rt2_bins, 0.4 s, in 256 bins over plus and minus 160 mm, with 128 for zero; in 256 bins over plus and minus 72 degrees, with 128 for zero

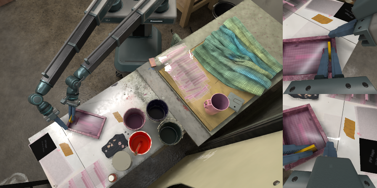R 957 -385 34, 48 49 -73, 71 -70 0, 0. L 899 -356 39, 68 -18 -71, -25 -97 0, 6. Camera 1162 90 1153, -36 -2 -93, -3 100 -1

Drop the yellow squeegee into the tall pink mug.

0 128 128 128 128 128 128 255 126 135 141 126 119 129 255
